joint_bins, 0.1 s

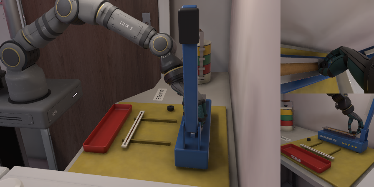R joints -3 52 -19 65 -12 35 45, 657 -134 116, 0 0 -100, 74 -68 0, 27, tips 13 20 104, 18 60 105, 3 61 105. Torso joints 524. Base. Camera 716 -824 491, -26 89 -39, 97 25 -7

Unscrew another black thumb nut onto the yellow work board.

125 142 119 104 131 156 155 89 128 129 128 128 127 128 128 126 128 128 128 128 128
